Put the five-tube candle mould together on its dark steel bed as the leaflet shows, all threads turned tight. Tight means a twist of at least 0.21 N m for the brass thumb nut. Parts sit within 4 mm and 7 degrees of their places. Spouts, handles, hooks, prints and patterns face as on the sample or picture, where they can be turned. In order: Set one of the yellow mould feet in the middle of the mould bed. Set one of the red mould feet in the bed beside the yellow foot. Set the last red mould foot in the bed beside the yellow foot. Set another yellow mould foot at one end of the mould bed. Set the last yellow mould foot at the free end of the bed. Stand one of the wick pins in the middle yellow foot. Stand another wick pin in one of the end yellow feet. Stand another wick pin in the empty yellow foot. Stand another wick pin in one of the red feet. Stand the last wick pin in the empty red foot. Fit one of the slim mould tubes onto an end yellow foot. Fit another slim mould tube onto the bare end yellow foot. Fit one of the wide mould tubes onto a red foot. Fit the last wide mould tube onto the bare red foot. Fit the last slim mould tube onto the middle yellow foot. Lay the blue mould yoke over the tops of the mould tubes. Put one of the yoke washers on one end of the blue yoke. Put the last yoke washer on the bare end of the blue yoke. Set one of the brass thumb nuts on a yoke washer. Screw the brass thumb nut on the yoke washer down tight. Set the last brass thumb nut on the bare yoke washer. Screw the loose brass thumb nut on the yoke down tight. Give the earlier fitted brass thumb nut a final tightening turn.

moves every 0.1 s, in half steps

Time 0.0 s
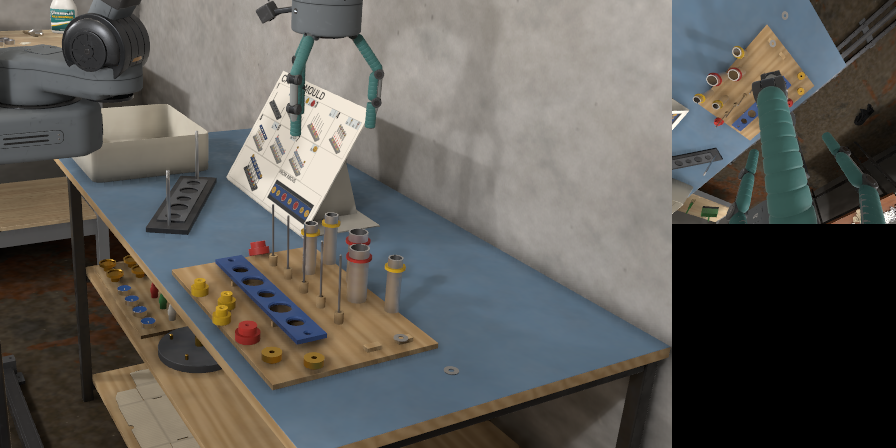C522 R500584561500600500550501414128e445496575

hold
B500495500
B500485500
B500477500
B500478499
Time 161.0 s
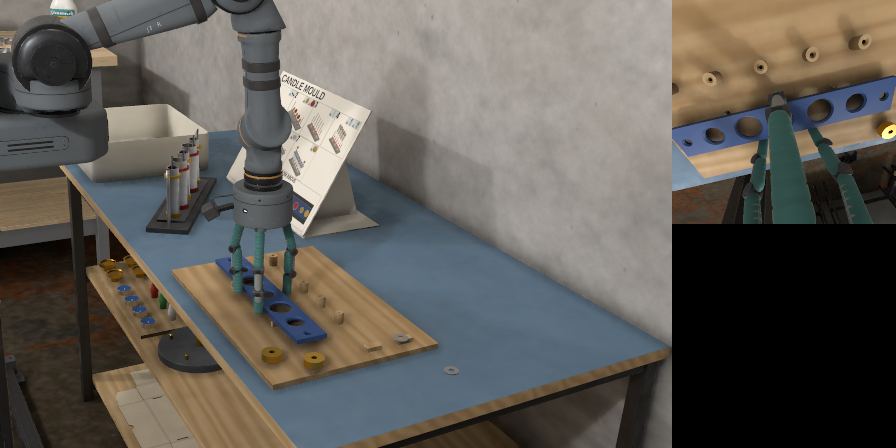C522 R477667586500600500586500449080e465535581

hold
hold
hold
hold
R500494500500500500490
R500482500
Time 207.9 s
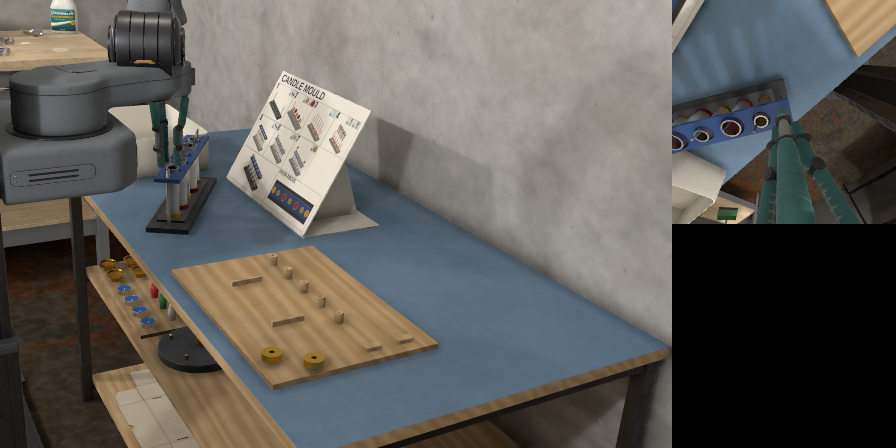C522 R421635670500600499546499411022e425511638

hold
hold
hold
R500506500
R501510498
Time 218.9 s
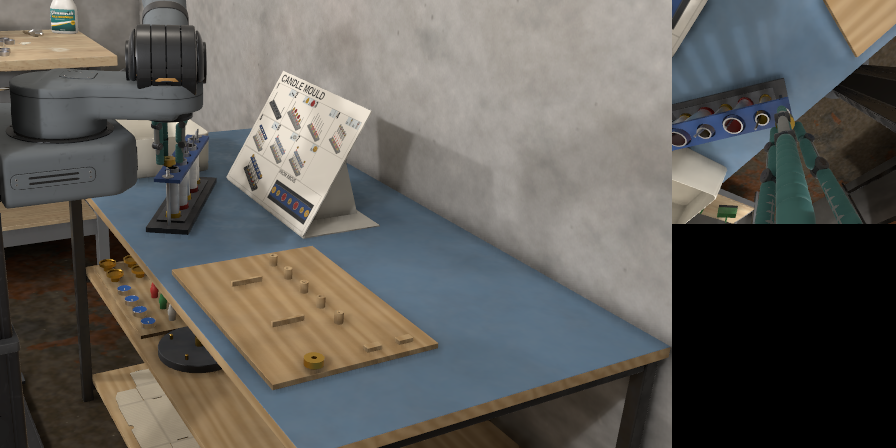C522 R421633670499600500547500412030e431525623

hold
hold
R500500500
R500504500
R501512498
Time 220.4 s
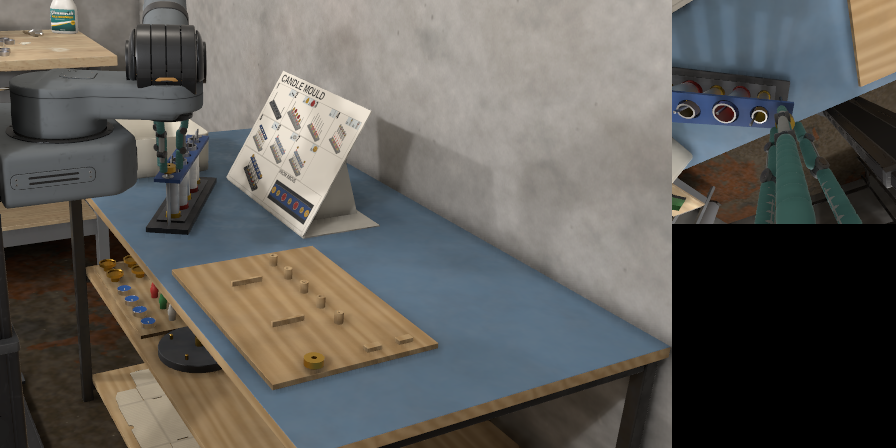C522 R421637670499600500580501440030e431526624

R500500500500398500500
R501500498500396500500
R500500500500396500500
R500500500500394500500
R500500500500394500500e501498503
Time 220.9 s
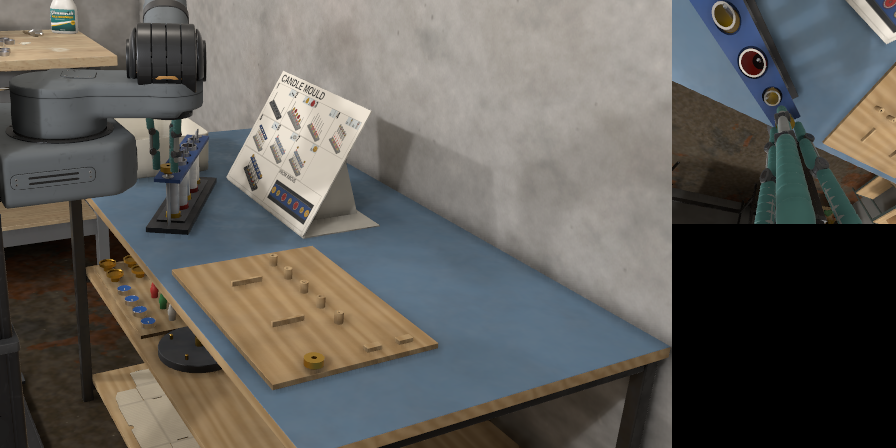C522 R421637670499600499594501533030e430524626

R500498500500396500500
R501498498502396501500
R500500500502396501500
R500500500501396498500
R500500500501394498500
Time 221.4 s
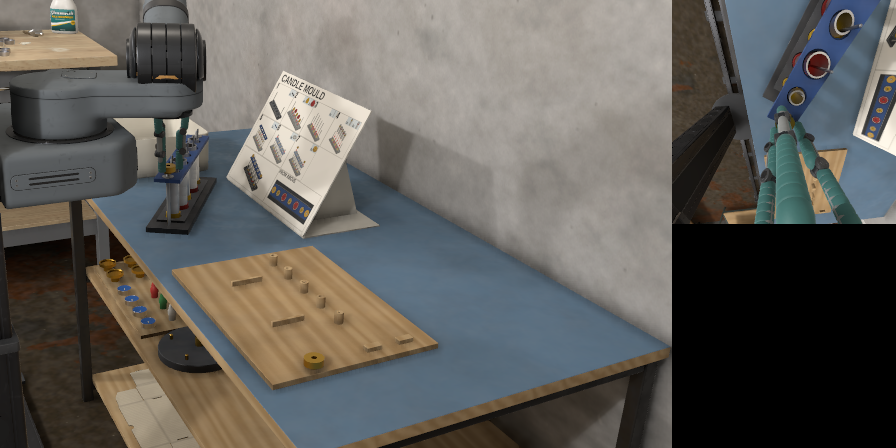C522 R421637670499600500534501594030e430523627

R500500500500394500500
R500500500500396500500e501498498
R500500500500396500500
R500498500502394501500
R500498500502394501500
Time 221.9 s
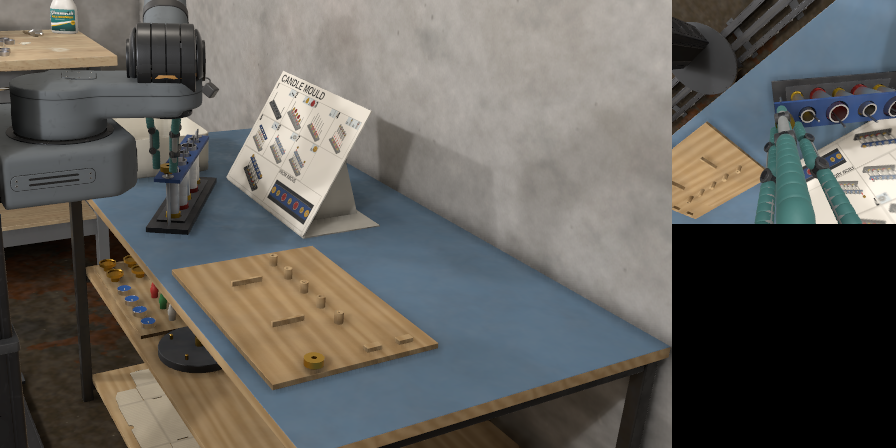C522 R421637670499600500433499574030e430522627

R500500500501398498500
R500500500501416498500
R500500500500438500500
R500504500500464500500
R501508498500492500500
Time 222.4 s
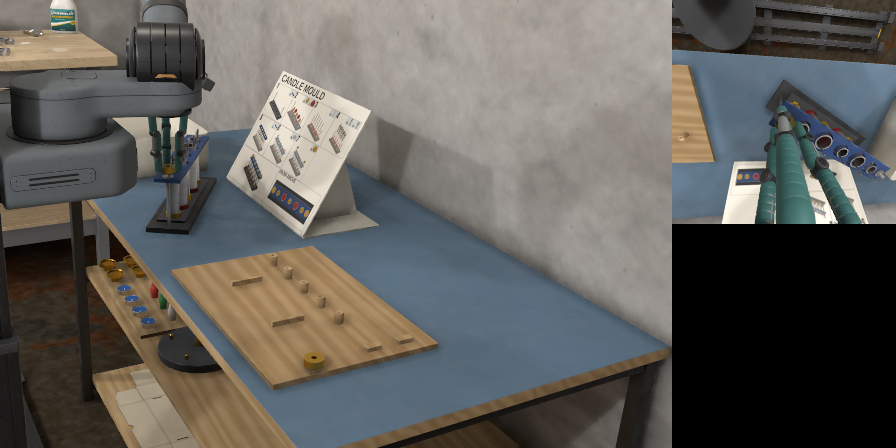C522 R421637670499600499403499525030e430522629

R501506498500522500500
R501502498500550500500
R501502498500578500500e502510494
R501502498500598500500
R501502498500606500500
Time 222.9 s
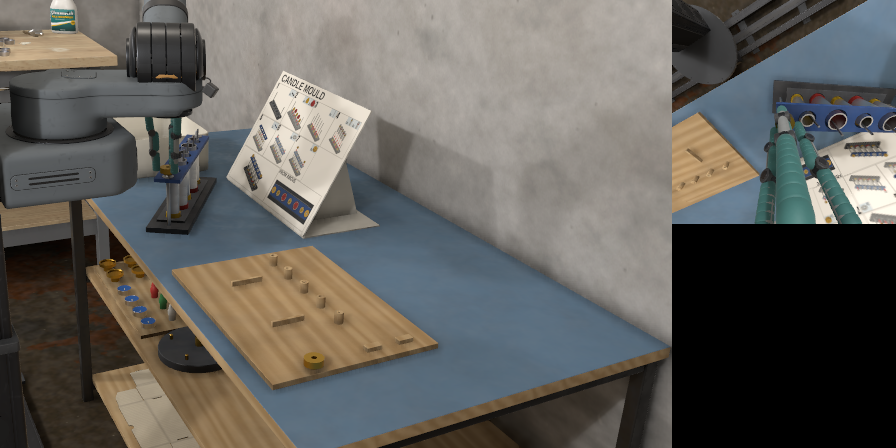C522 R421638670499600500436500577030e430523628

R501502498499608502500
R501502498497608501500
R501502498497606501500
R501502498497606501500
R501502498497608501500
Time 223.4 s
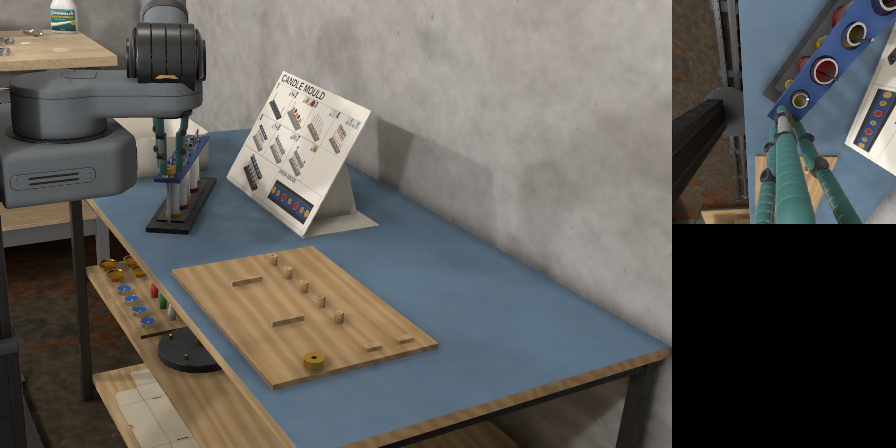C522 R421638670499600500531500595030e430523627

R501502498497608501500
R501502498499606502500
R501502498500606500500
R501502498497606501500
R501502498497608501500
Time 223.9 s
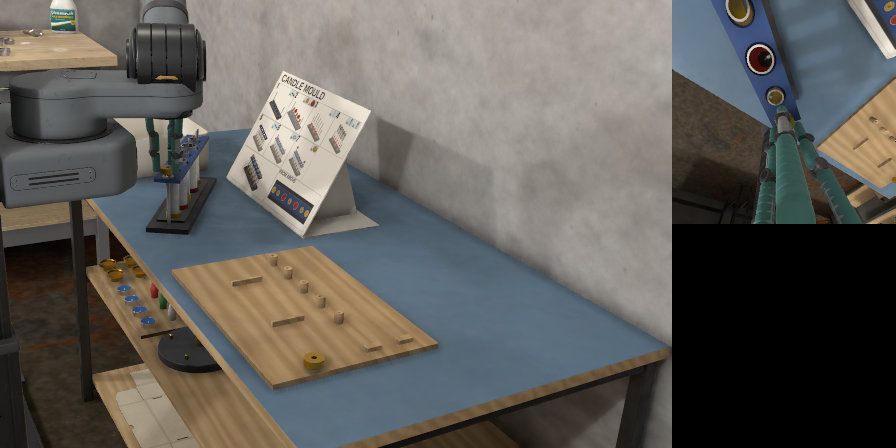C522 R421638670499600500594501535030e430524627

R501502498498608499500
R501502498498606499500
R503502499497606501500
R503502499499608502500
R503502499500608500500
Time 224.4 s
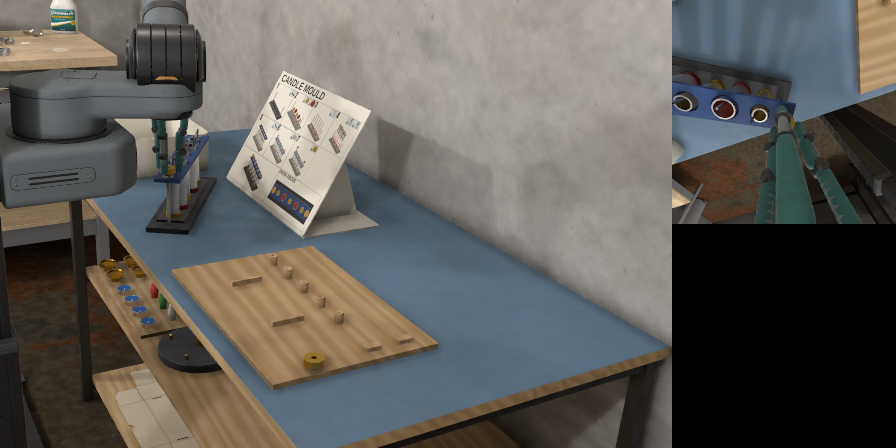C522 R421638670499600500573501432030e430525626

R501502498498606499500
R503502499497606501500
R503502499497606501500e503524484
R503502499500608500500
R501502498500608500500
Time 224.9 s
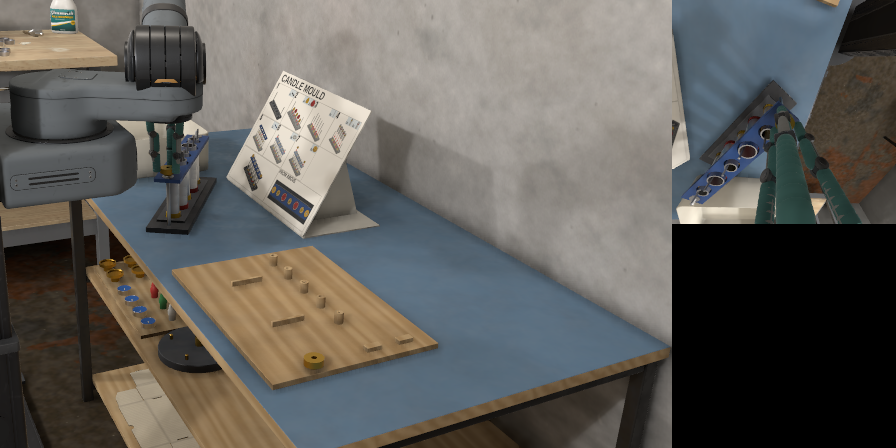C522 R421638670499600500482500402030e431528623

R503502499498606499500
R503502499498606499500
R503502499500608500500
R503502499500608500500
R503502499497602501500e503516492
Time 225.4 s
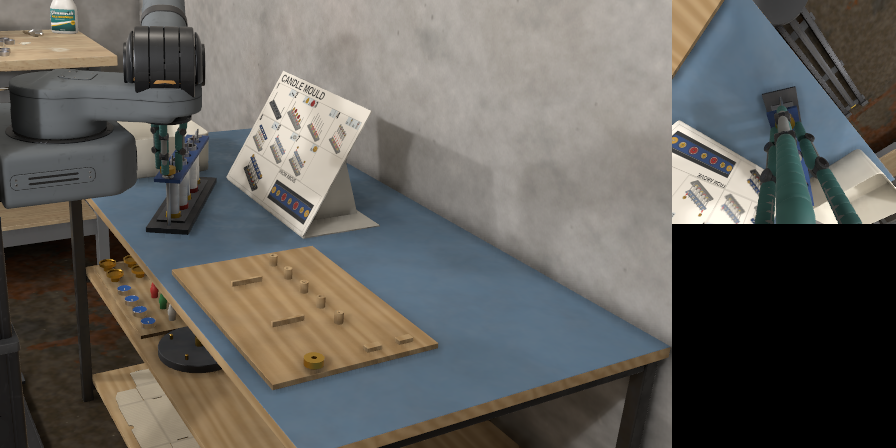C522 R420638670499600500412500453030e431530622

R503502499497576501500
R503502499500550500500
R502502501500538500500e500526487
R503502499498524499500e499538483
R503502499500510500500
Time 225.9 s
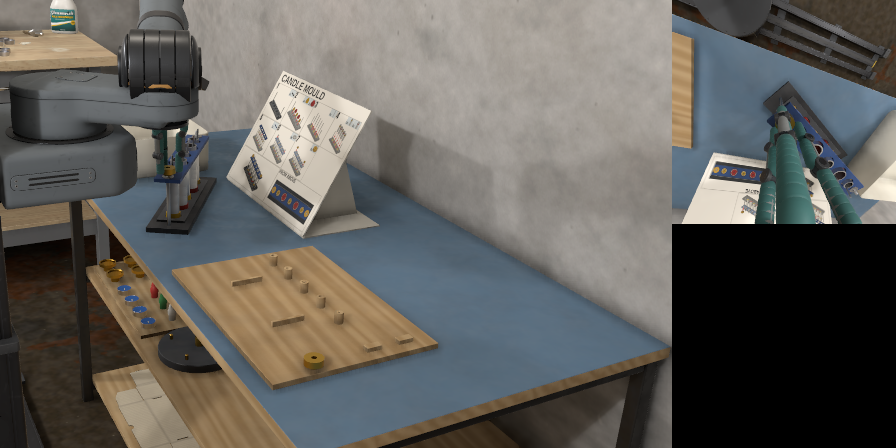C522 R420638670499600500400499499030e431535619

hold
hold
R503502499500498500510
R503502499500498500509
hold
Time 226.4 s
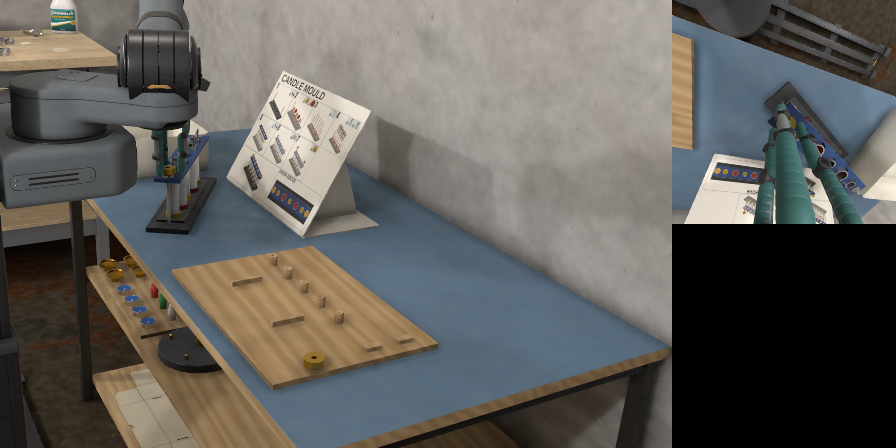C522 R421638669499600500400499500039e431536618

hold
R497498501500492500500
R497498501500470500500
R499500502500444500500
R501500503500418500500
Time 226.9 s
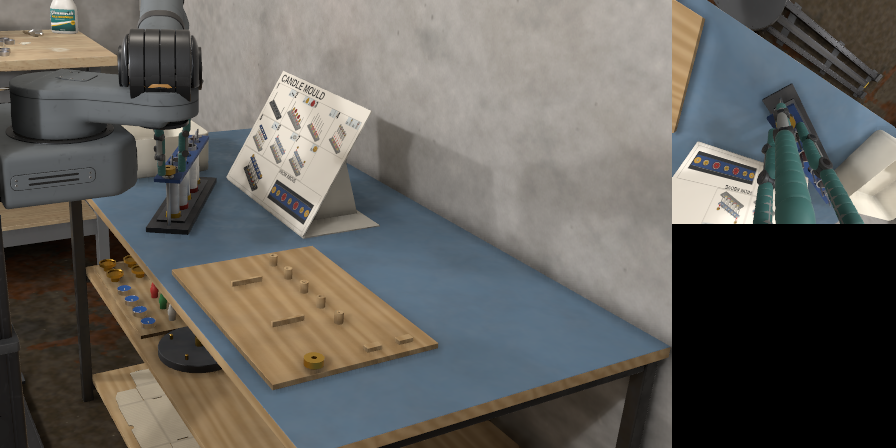C522 R421638670499600499404499470039e431535619

R500500500502400501500
R500500500502394501500
R498500499500394500500
R500500500501394498500
R500500500502392501500e500498500
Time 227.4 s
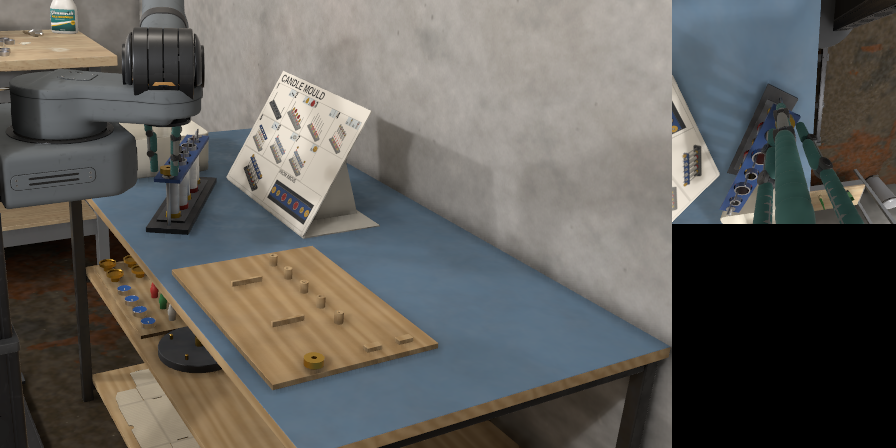C522 R421638670499600500472499404039e431532621

R500500500502392501500
R501500498502394501500
R500502500500394500500
R499500502500392500500
R499498502500392500500
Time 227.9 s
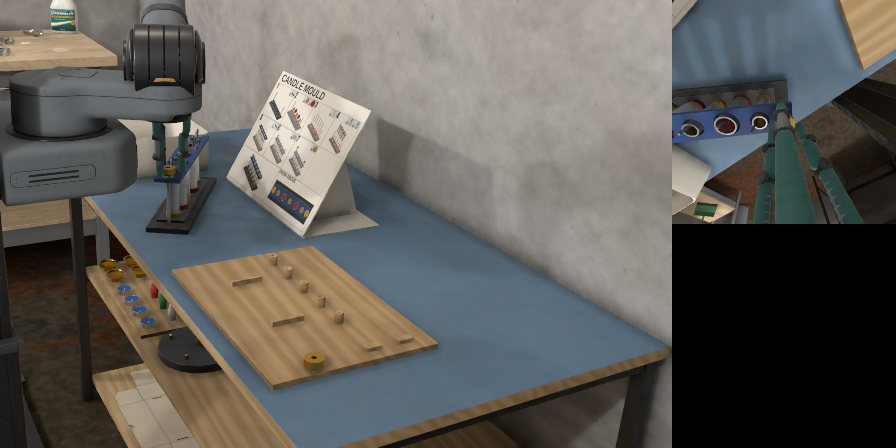C522 R421638670499600499567500425039e431530622

R500498500502394501500
R501500498502394501500
R500500500501392498500
R500500500501392498500e497498501
R498500499500394500500
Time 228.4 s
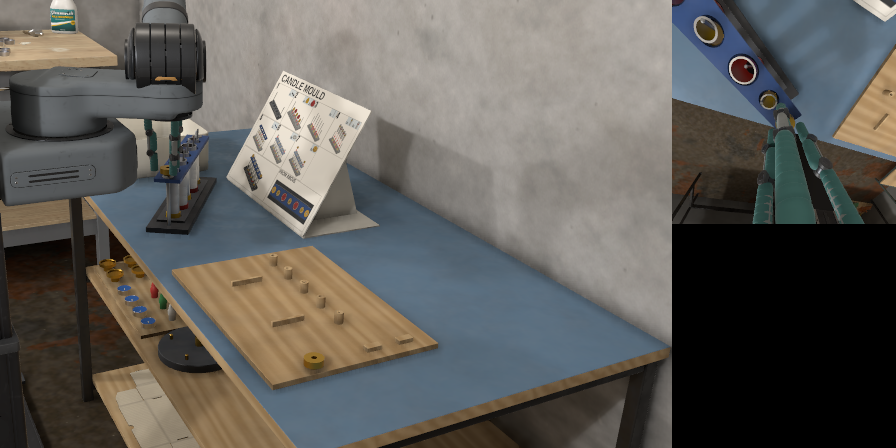C522 R420638670499600500600501506039e431528623

R501500498500394500500
R500500500500392500500
R499502502500392500500
R499500502500394500500
R500500500502394501500
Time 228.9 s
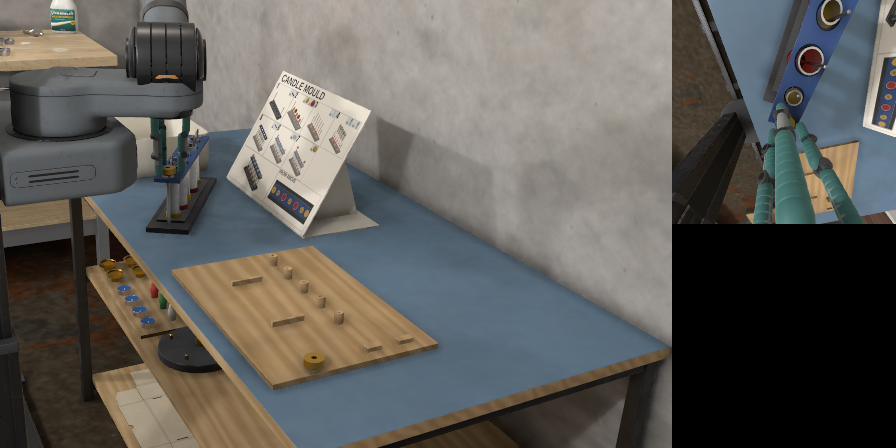C522 R420638670499600499548501588039e430526625

R501500498502394501500e501498503
R500500500501392498500
R500498500501392498500
R499498502500394500500
R500502500500394500500
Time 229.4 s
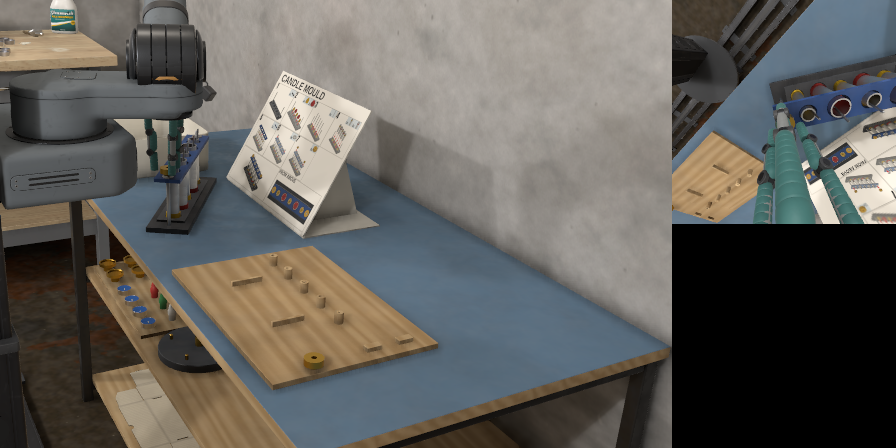C522 R420638670499600499452500588039e430525626

R500500500502392501500
R500500500502398501500
R500500500500418500500
R500500500501442498500e499504496
R500500500501470498500
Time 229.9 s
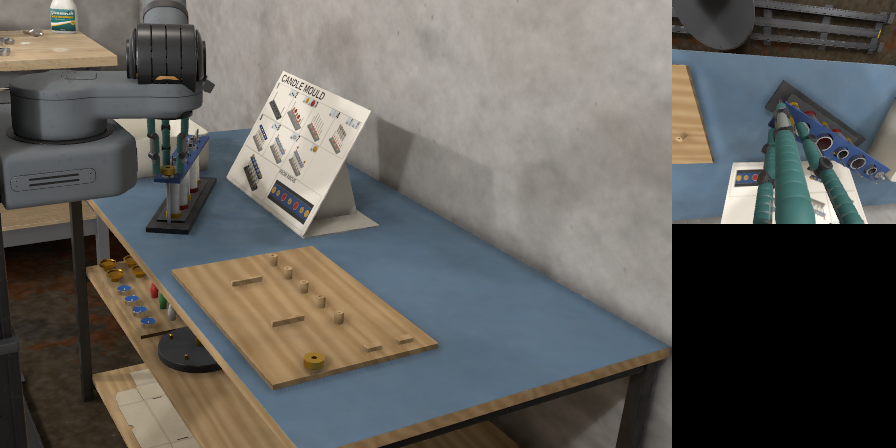C522 R420638670499600500402499522039e430524627

R501500498500490500500
hold
hold
R500500500500502500485
R500500500500504500500
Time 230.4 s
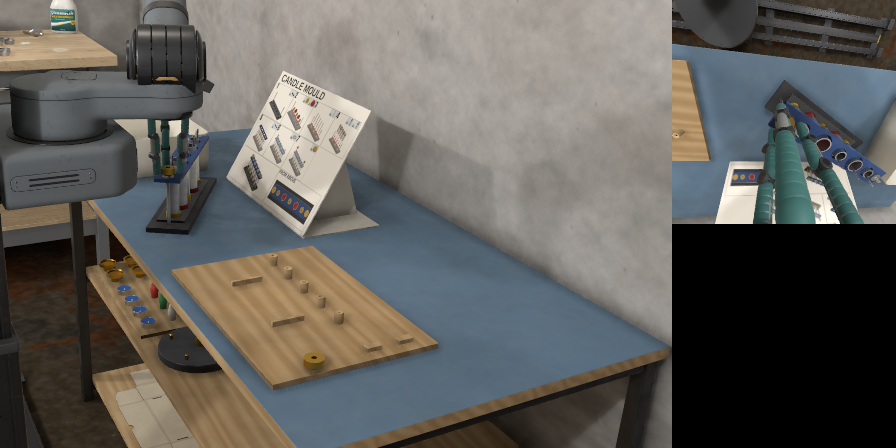C522 R421638670499600500402499521037e430524627

R500500500500502500500
hold
hold
R500500500500502500500
R500500500500522500500
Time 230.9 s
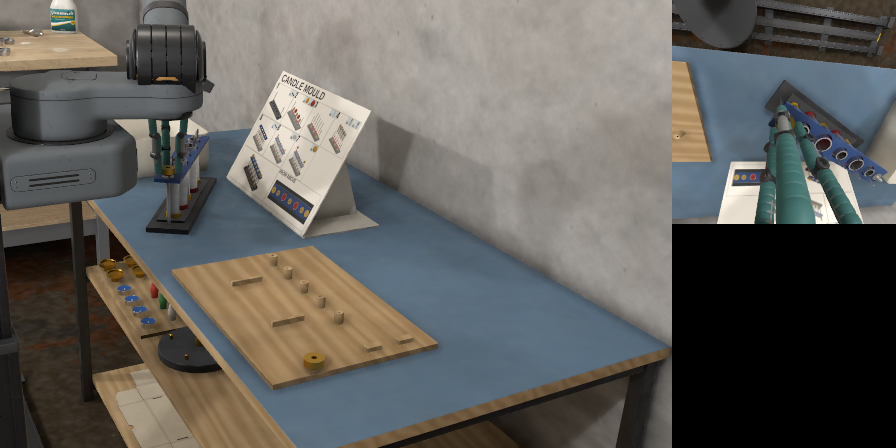C522 R421638670499600500402499522031e430524627

R500500500500550500490
R500500500500578500500
R500500500498596499500
R500500500498604499500
R500500500500608500500
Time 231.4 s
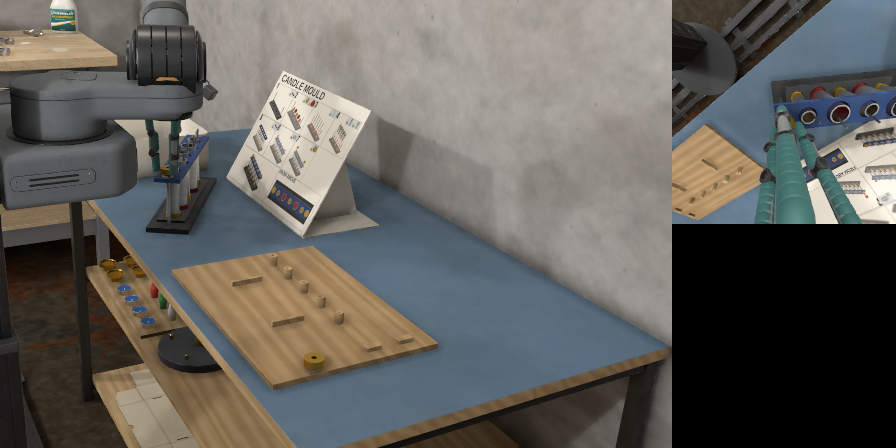C522 R421638670499600500450500587031e430525626

R500500500499608502500
R500500500497608501500
R500500500497606501500
R500500500499606502500
R500500500499608502500
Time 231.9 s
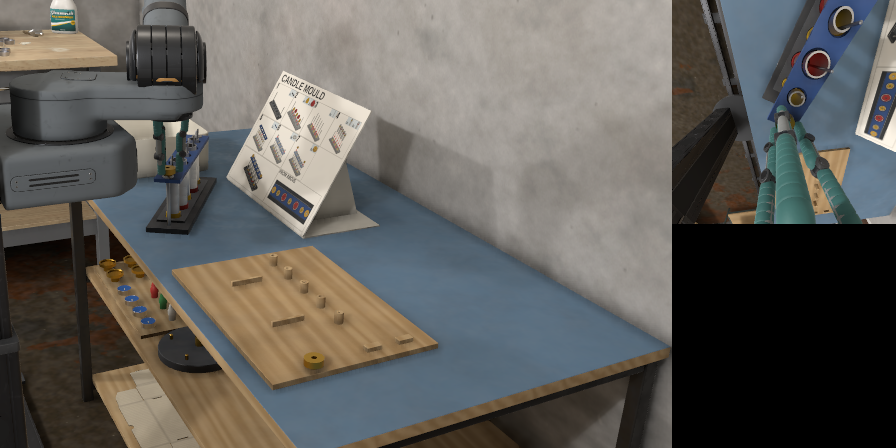C522 R421638670499600500537500593031e430525626

R500500500499608502500e501516490
R500500500499608502500
R500500500499608502500
R500500500497608501500
R500500500499606502500
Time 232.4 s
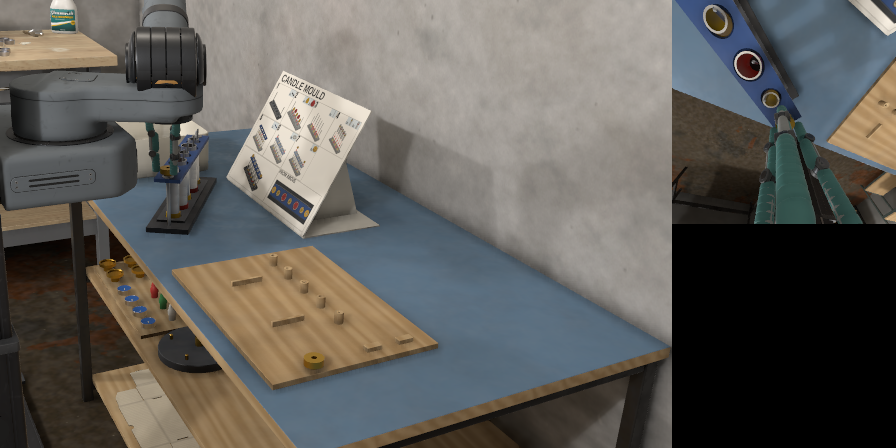C522 R421638670499600500598501517031e431528624

R500500500500606500500
R500500500500608500500
R500500500499608502500
R500500500497606501500
R500500500497606501500e502520488
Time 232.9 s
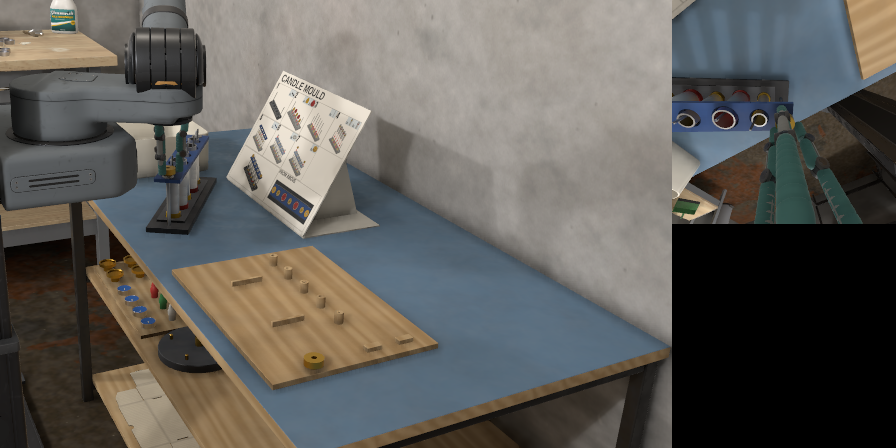C522 R421638670499600499560500420031e431529623

R500500500500608500500
R500500500500608500500
R500500500500608500500
R500500500500606500500
R500500500500606500500
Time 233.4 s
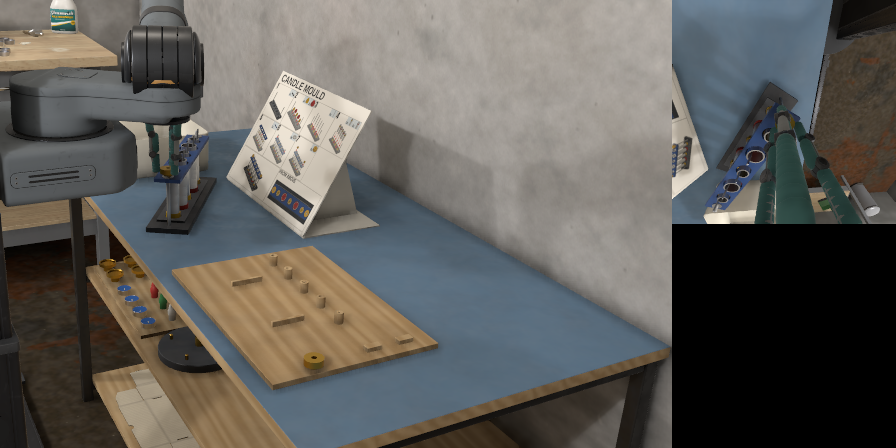C522 R420638670499600500465500406031e431532621

R500500500497608501500
R500500500497608501500
R500500500500608500500
R500500500500604500500
R500500500498586499500e499514496
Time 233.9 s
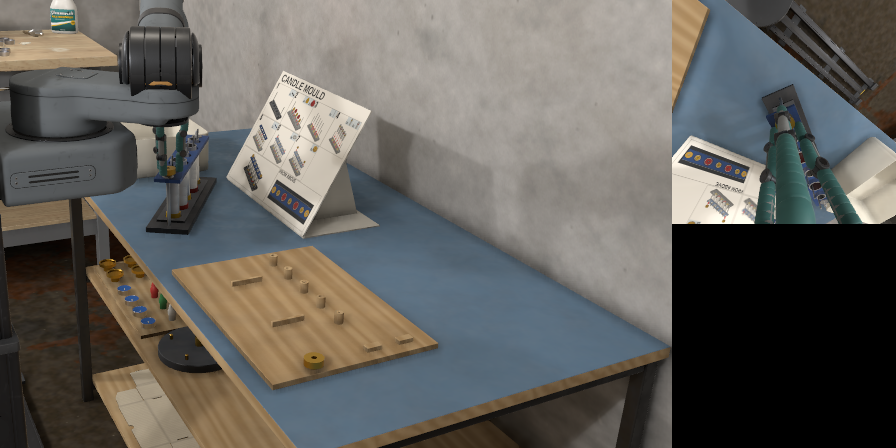C522 R420638670499600500403499477031e431534619

R500500500498564499500
R500500500500536500500
hold
R500500500500502500500
hold
R500500500500500500510
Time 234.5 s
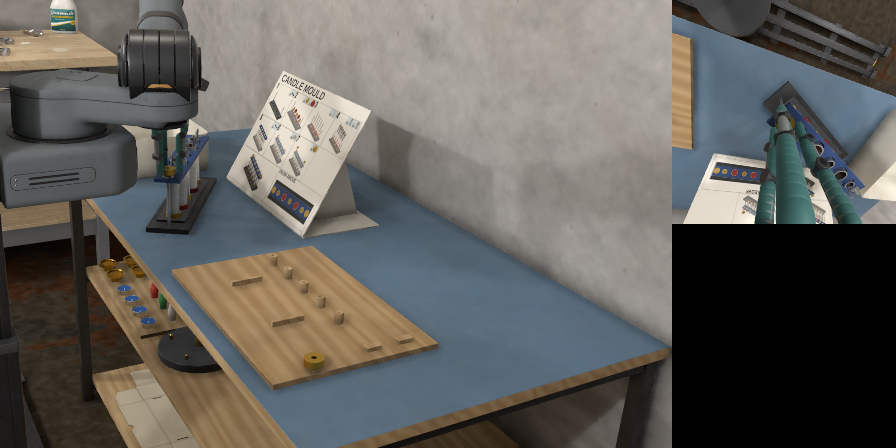C522 R420638670499600500400499500031e431536619

R500500500500500500508
hold
hold
R500500500500496500500
R500500500500476500500
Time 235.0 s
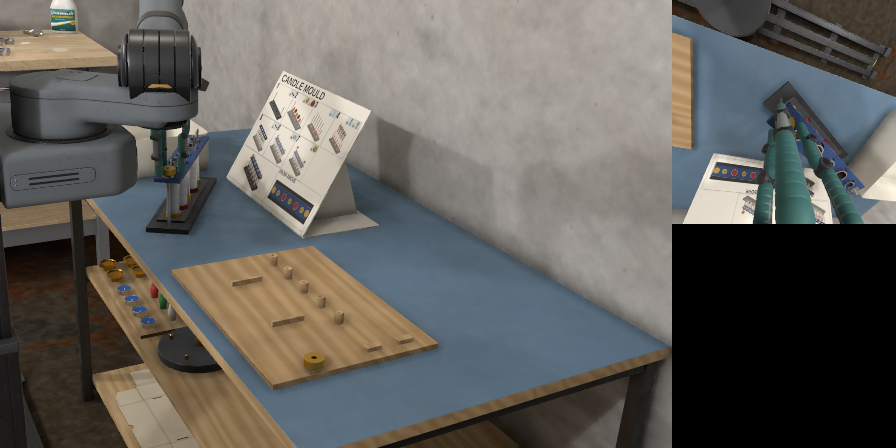C522 R420638670499600500400499499039e431536619

R500500500500450500500
R500500500500422500500
R500500500500402500500
R500500500500396500500
R500500500500394500500
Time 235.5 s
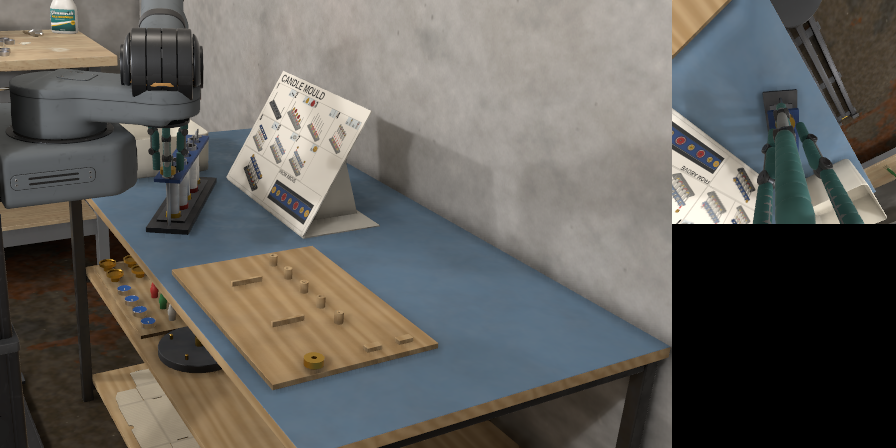C522 R420638670499600500427499432039e431533620

R500500500500392500500e500496500
R499500502502392501500
R500500500502394501500
R500500500500392500500
R500500500500392500500
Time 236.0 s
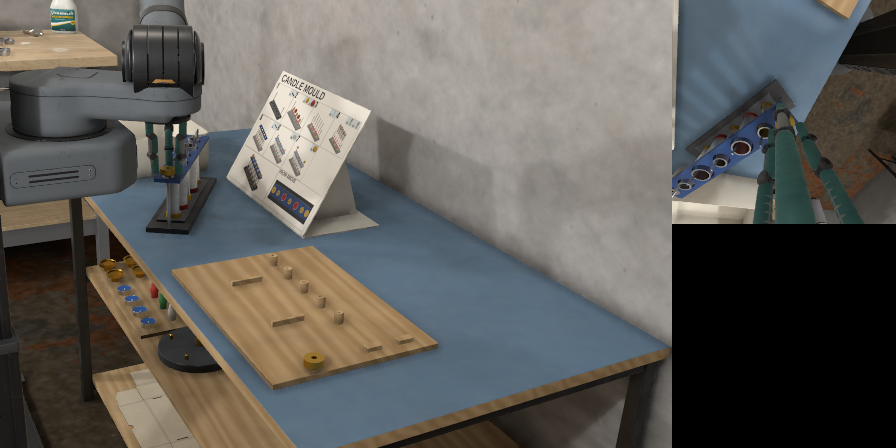C522 R420638670499600500508500400039e431531622

R500500500500394500500
R500500500500394500500
R500500500502392501500
R500500500502392501500e501496503
R500500500500394500500
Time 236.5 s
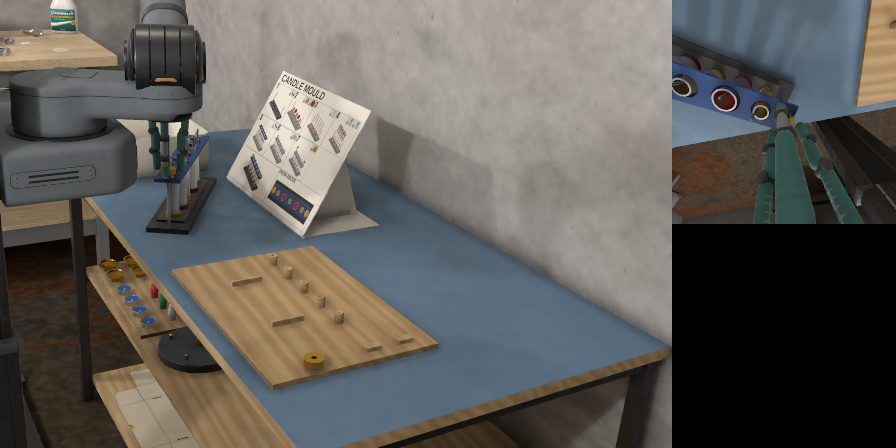C522 R420638670499600500593501463039e431529623

R501500498500394500500
R500498500500392500500
R500500500500392500500
R500500500501394498500
R500500500503394499500
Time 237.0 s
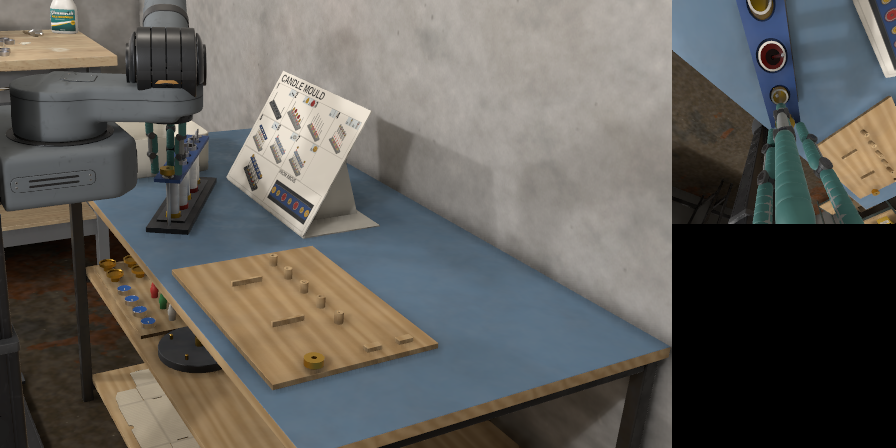C522 R421638670499600500581501558039e430527625

R500500500500392500500
R500500500500392500500
R500502500500394500500
R500500500500394500500
R500500500500392500500
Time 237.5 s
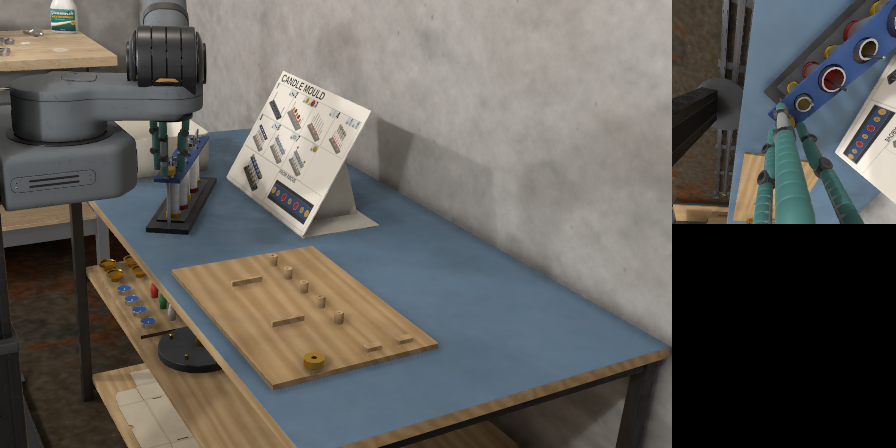C522 R421638670499600499494501600039e430525627

R499500502502392501500
R500500500502394501500
R500500500503394499500e501504496
R500500500501396498500
R500500500500412500500
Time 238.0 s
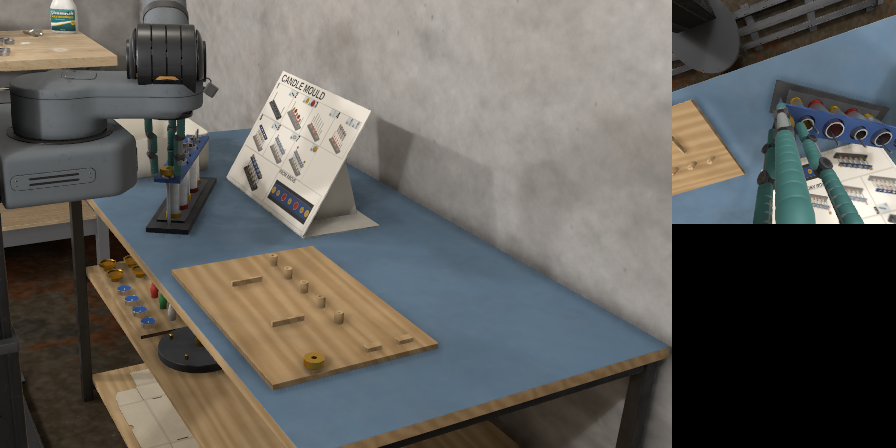C522 R421638670499600500413499550039e430524627

R500502500500434500500
R500500500500464500500
R500498500
hold
hold
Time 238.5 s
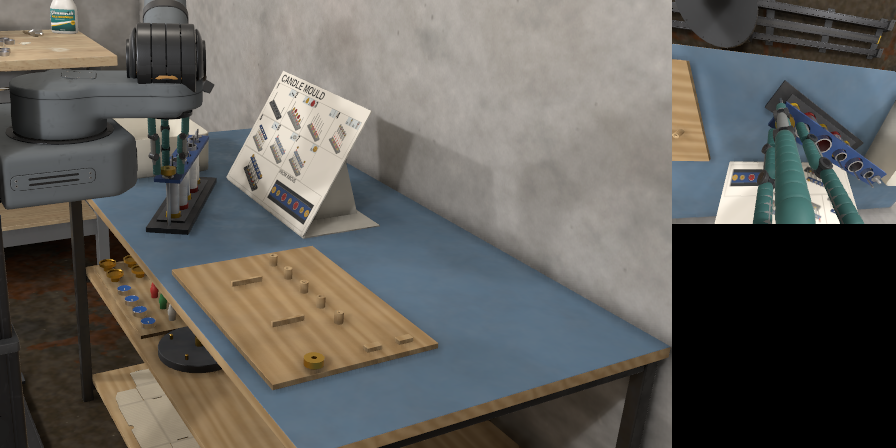C522 R421638670499600499402499520039e430524628

R500502500500502500485
R500500500
hold
hold
hold
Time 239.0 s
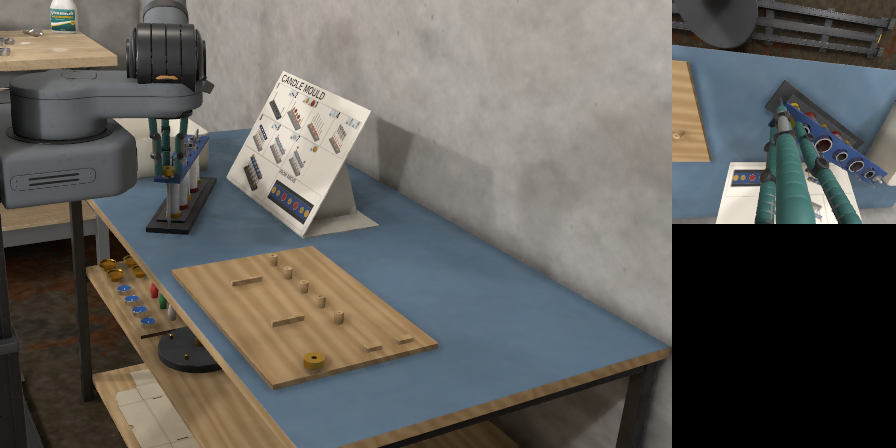C522 R421638670499600499402499521030e430524628

R500500500500504500500
R500500500500524500500
R500500500500548500490
R500500500500576500500
R500500500500598500500
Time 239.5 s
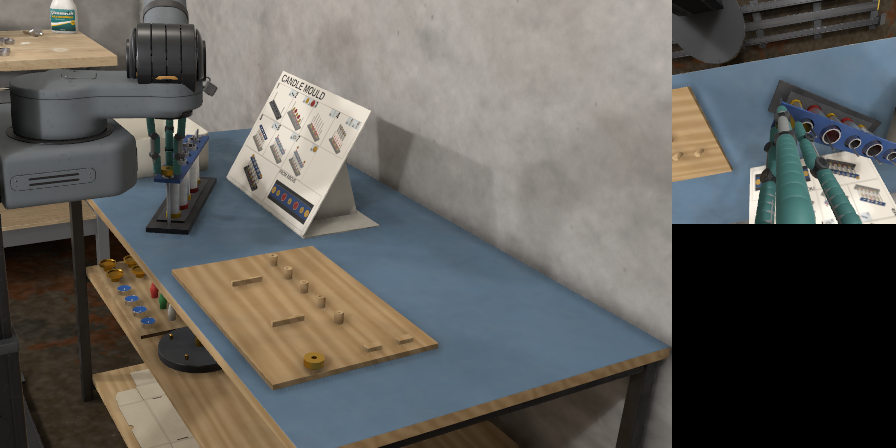C522 R421638670499600500415499553030e430524627

R500500500500606500500
R500500500498606499500
R500500500498606499500
R500500500498608499500
R500500500500608500500
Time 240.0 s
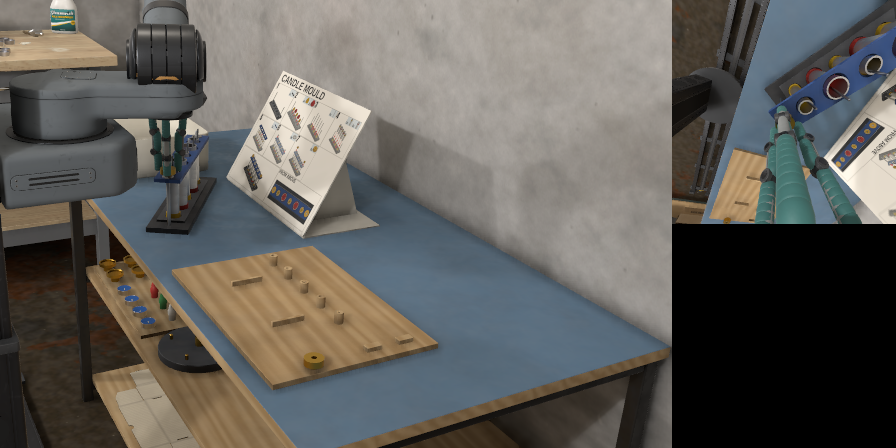C522 R421639670499600500488500599030e430525627

R500500500499608502500
R500500500497608501500
R500500500497606501500
R500500500499606502500
R500500500500608500500
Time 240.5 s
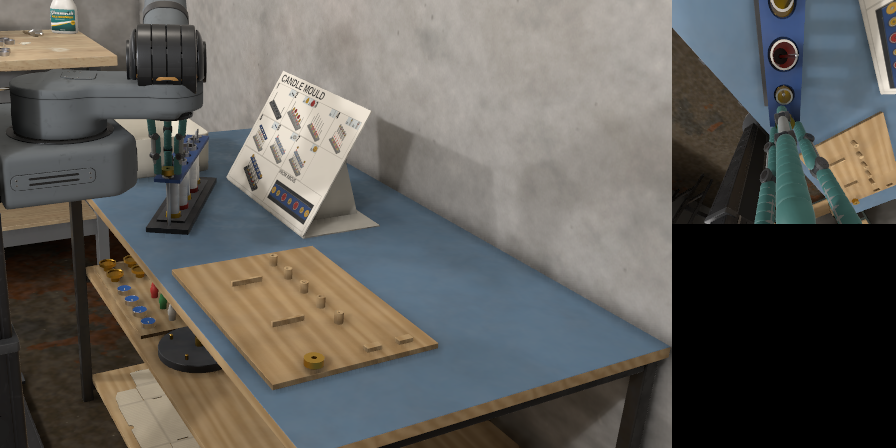C522 R421639670499600500583501555030e430525626

R500500500500608500500
R500500500498608499500
R500500500497608501500e503530480
R500500500499606502500
R500500500502606501500
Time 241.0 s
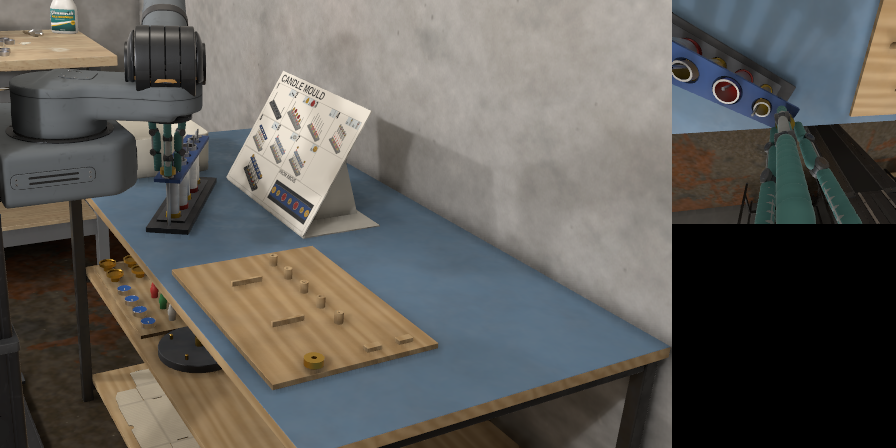C522 R421639670499600499591501459030e431530623

R500500500500608500500
R500500500500608500500
R500500500498608499500
R500500500498606499500
R500500500499606502500
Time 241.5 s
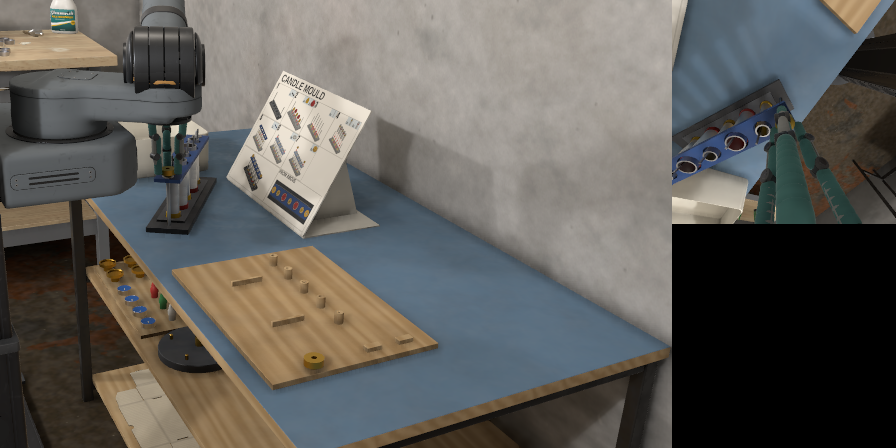C522 R420639670499600500514500401030e431531622

R500500500500608500500e499514489
R500500500500608500500
R500500500499608502500
R500500500499608502500
R500500500497606501500
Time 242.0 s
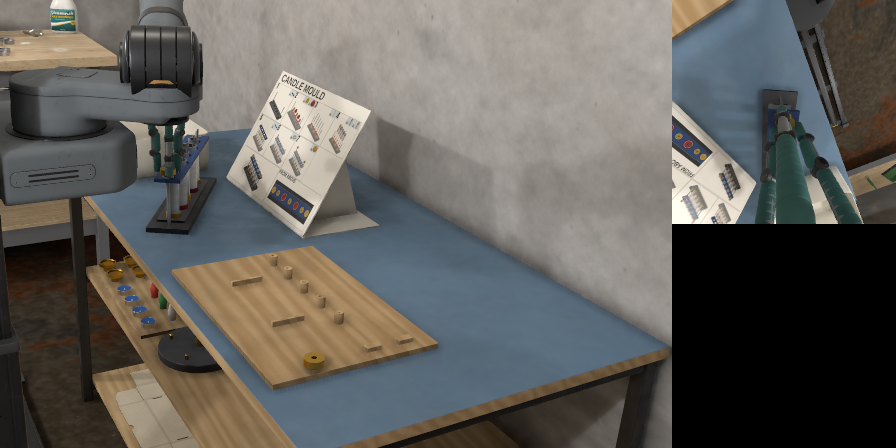C522 R420639670499600500424499436030e431534620

R500500500497604501500
R500500500500588500500
R500500500500564500500
R500500500500536500500
hold
